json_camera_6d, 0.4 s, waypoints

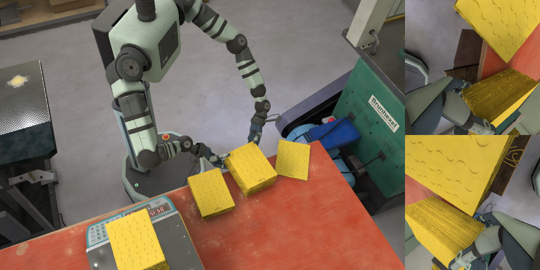R 111 109 1508, 98 3 -19, 14 58 80, 81, tips 13 -9 103, 18 86 104, 4 85 105, -10 85 102. L 217 61 1539, -32 67 -67, 6 -69 -72, 81, tips 13 8 104, 18 -87 105, 4 -85 105, -10 -84 102. Camera 1352, 0 -56 -83
{"right": {"position": [0.111, 0.109, 1.508], "rotation": [-0.134, 0.812, -0.568, 0.135, 0.583, 0.801], "gripper": 0.081, "thumb": [0.013, -0.009, 0.103], "index": [0.018, 0.086, 0.104], "middle": [0.004, 0.085, 0.105], "ring": [-0.010, 0.085, 0.102]}, "left": {"position": [0.217, 0.061, 1.539], "rotation": [0.947, 0.268, -0.178, 0.061, -0.693, -0.718], "gripper": 0.081, "thumb": [0.013, 0.008, 0.104], "index": [0.018, -0.087, 0.105], "middle": [0.004, -0.085, 0.105], "ring": [-0.010, -0.084, 0.102]}}

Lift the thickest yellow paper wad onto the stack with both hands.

{"right": {"position": [0.111, 0.109, 1.509], "rotation": [-0.133, 0.812, -0.569, 0.132, 0.583, 0.802], "gripper": 0.041, "thumb": [0.012, 0.016, 0.107], "index": [0.017, 0.071, 0.108], "middle": [0.004, 0.069, 0.105], "ring": [-0.010, 0.077, 0.103]}, "left": {"position": [0.217, 0.060, 1.538], "rotation": [0.945, 0.274, -0.178, 0.064, -0.689, -0.722], "gripper": 0.041, "thumb": [0.013, -0.018, 0.107], "index": [0.017, -0.070, 0.108], "middle": [0.004, -0.070, 0.105], "ring": [-0.010, -0.078, 0.103]}}
